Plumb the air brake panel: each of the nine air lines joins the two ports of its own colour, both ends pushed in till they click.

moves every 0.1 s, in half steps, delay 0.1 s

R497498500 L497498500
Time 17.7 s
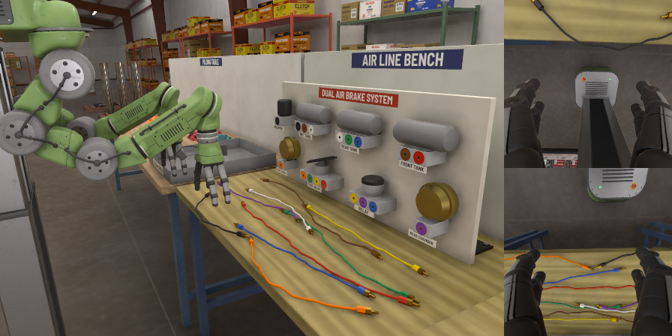C516 R467592506500600500455500589126t518426647i518574647m482574647r482426647e400557480 L426592577500600500545500411126t518574647i518426647m482426647r482574647e354556566

R497494500 L497494500
R499480499e500482500 L499480499e500482500
R499462499e500466500 L499464499e500466500
R499450499e500454500 L499450499e501458501
R497450500e500452500 L497450500e501456501
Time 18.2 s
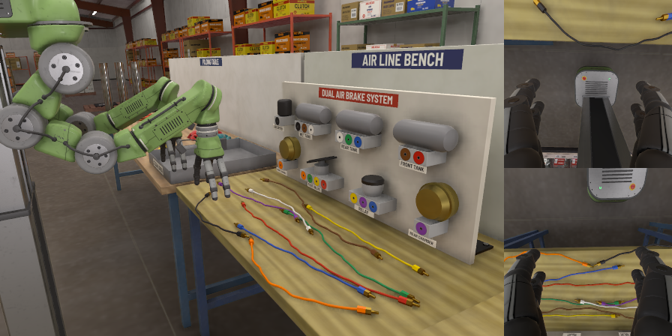C516 R467585506500600500455500589126t518426647i518574647m482574647r482426647e400551480 L426585577500600500545500411126t518574647i518426647m482426647r482574647e354549566

R497452500e500452500 L497452500e500456500
R497458500e500458500 L497458500e499456499
R499468499e499468499 L499468499e497462500
R499484499e499482499 L499484499e497478500
hold
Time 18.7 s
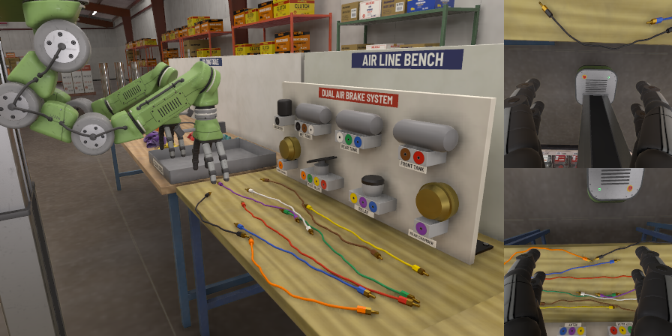C516 R467576506500600500455500589126t518426647i518574647m482574647r482426647e400541480 L426576577500600500545500411126t518574647i518426647m482426647r482574647e354540566

R497498500
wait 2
L497498500
hold
L496500504503500500500
L496504510506498500500
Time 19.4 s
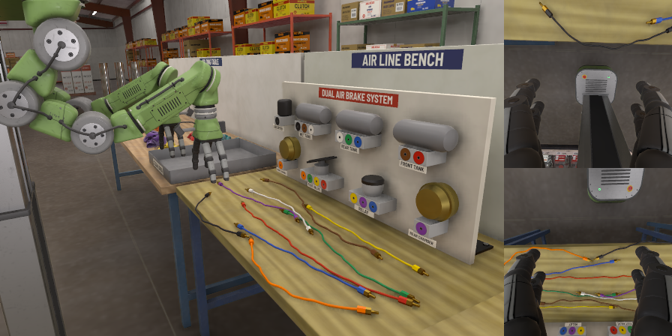C516 R467576506500600500455500589126t518426647i518574647m482574647r482426647e400541480 L426576577500600500545500411126t518574647i518426647m482426647r482574647e354539566

L498508517508498500500
L498512523511498499500
L498514526514496499500e496500499
L499516531517496499500e496498499
L499518537520496499500e496502499
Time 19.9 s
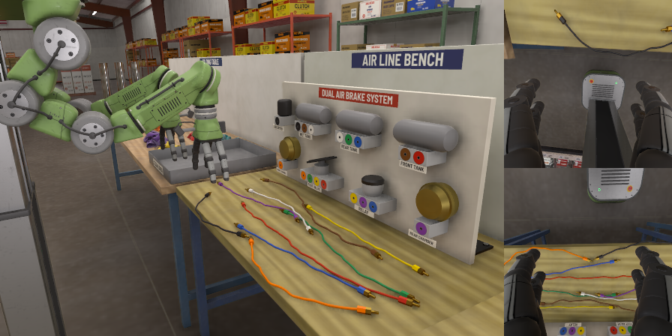C516 R467576506500600500455500589126t518426647i518574647m482574647r482426647e400541480 L426580584500599512548511413126t518574647i518426647m482426647r482574647e353540566

L501518544523496499500e496508499
L504518547525496496500e494506500
L505518551527496495500e491506498
L507516552529496492500e490508499
L511516553531496490500e490510499
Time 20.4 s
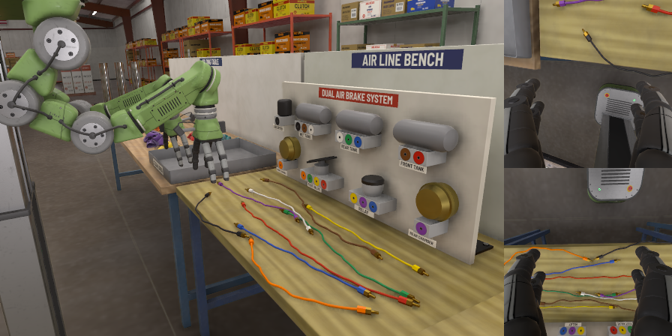C516 R467576506500600500455500589126t518426647i518574647m482574647r482426647e400541480 L427584596501595532551527418126t518574647i518426647m482426647r482574647e352541566

L517516553532498486500e490510499
L524512551532502483500e487510499
L529510548532504480500e487512499
L533508544532506477500
L537506537531508475500e483510498
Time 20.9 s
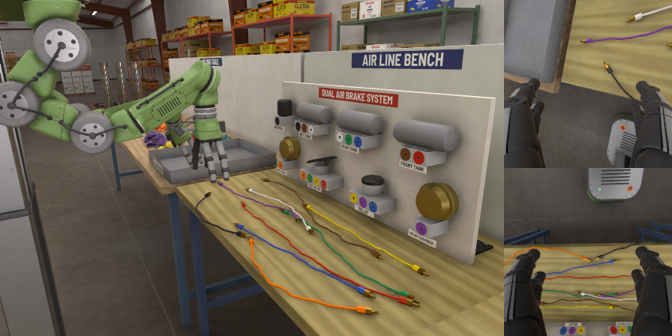C516 R467576506500600500455500589126t518426647i518574647m482574647r482426647e400541480 L434588613515579559557542429126t518574647i518426647m482426647r482574647e349545566

L544506529528512472500e483506498
L548508519524516468500e483508498
Re500498500 L551508506521518465500e480516498
L555508493517524464500e480514498
L556510481511528461500
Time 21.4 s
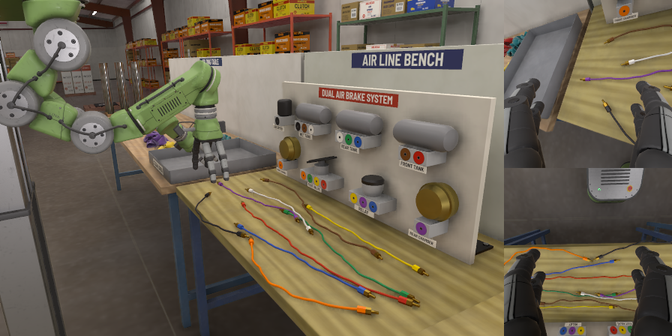C516 R467576506500600500455500589126t518426647i518574647m482574647r482426647e400540480 L449590617544557570559541430126t518574647i518426647m482426647r482574647e345548565

L554514465505532462500e477510498
L550516448498536463500e477504498
L540520447488534459500e476510497
L523518466472522453500
L505514491458510451500e476512491
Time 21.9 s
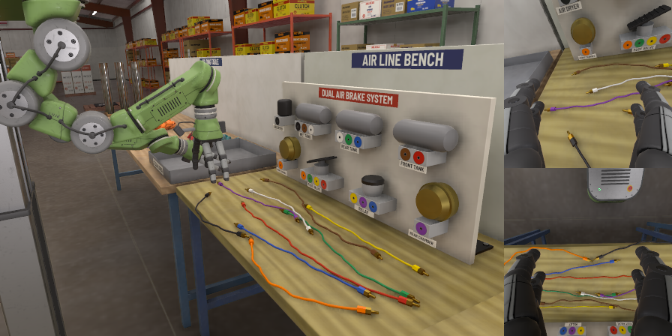C516 R467576506500600500455500589126t518426647i518574647m482574647r482426647e400540480 L462594607575539553550520416126t518574647i518426647m482426647r482574647e341550565

Re500496500 L495508506448504450500e480508487
L487502505444504452500
L498476493445512450500
L524430468460526449500
L543396439475542453500
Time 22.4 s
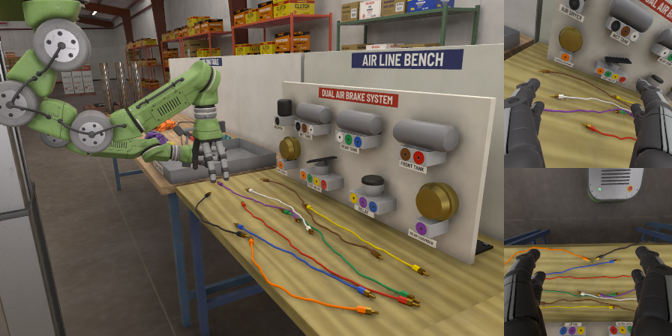C516 R467576506500600500455500589126t518426647i518574647m482574647r482426647e400540480 L464588604594517528533454417126t518574647i518426647m482426647r482574647e336553561

L543386417484552458500
L527398405487558469500
L510416403489560479500
L494436405494560489500
L482456410497558497500
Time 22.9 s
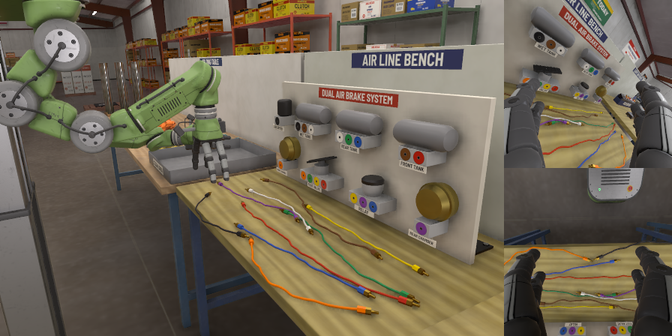C516 R467576506500600500455500589126t518426647i518574647m482574647r482426647e400540480 L470564582598493483482441421126t518574647i518426647m482426647r482574647e341546563

L475478415507556507500
L475504426530554511500
L479532443560552506500
L479554464581550501500
L478566488589548497500
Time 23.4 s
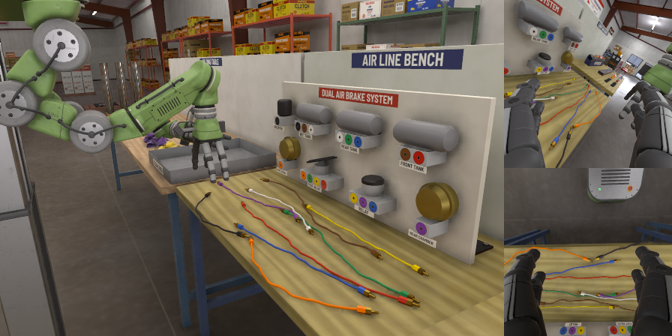C516 R467576506500600500455500589126t518426647i518574647m482574647r482426647e400540480 L464565561579511440448461424126t518574647i518426647m482426647r482574647e346542565

L475568510588548499500
L469566528582546505500
L465560547577542508500
L463552561571540511500
L462542568566538514500
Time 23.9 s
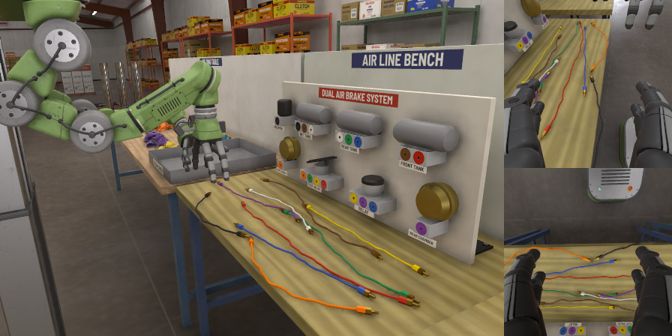C516 R467576506500600500455500589126t518426647i518574647m482574647r482426647e400540480 L456585568551562440418512443126t518574647i518426647m482426647r482574647e355541569

L462532577559536516500
L461524581555534517500
L463514580549530518500
L465504577543526518500
L465496574540524518500
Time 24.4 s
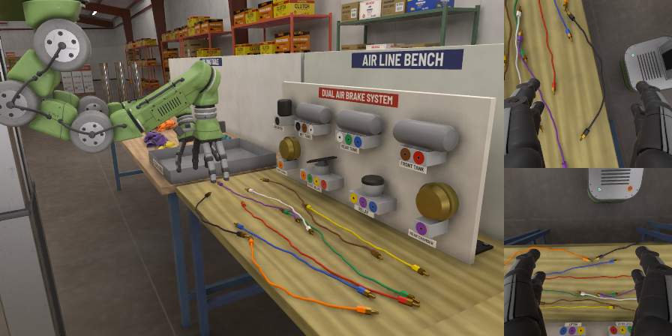C516 R467576506500600500455500589126t518426647i518574647m482574647r482426647e400540480 L445593590524591467404518481126t518574647i518426647m482426647r482574647e362539573

L466492567536520517500
L471488558530518517500
L475486551525514514500
L481486542520512513500
L483486533517510511500
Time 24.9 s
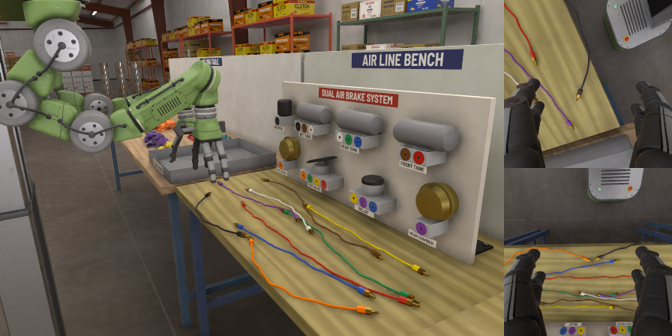C516 R467576506500600500455500589126t518426647i518574647m482574647r482426647e400540480 L436591608506600492400506501126t518574647i518426647m482426647r482574647e365537575

L486490525512506508500
L489492515507504504500
L495496506
L497498500
L499500499501500501500
